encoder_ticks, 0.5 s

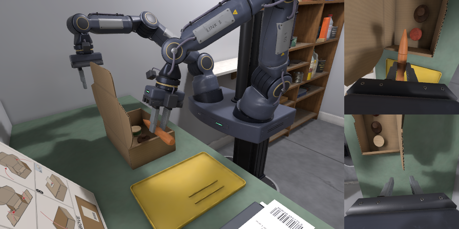R joints 5 46 24 47 -31 90 -79, 619 -219 982, 4 10 -99, 100 1 4, 43. L joints -12 26 3 98 -36 46 -55, 532 152 911, 34 0 -94, -94 -1 -34, 24. Torso joints 417. Base. Camera 768 624 1205, -47 -77 -43, -83 55 -6
2106,2569,2318,2578,1695,3077,1148,43,1916,2346,2087,3166,1637,2570,1418,24,417,0,0,2048

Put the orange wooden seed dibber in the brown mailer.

2106,2568,2318,2579,1695,3077,1148,43,1760,2474,2094,3064,1607,2621,1584,0,417,0,0,2048
